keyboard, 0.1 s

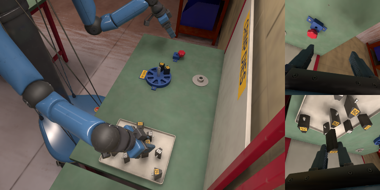R 18 665 317, 52 80 30, -50 0 86, 29. L 157 655 1004, 52 85 9, -16 0 99, 94. Camera 800, 0 78 63, 100 0 0

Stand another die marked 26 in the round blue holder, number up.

R> d6 w23 e2 x29
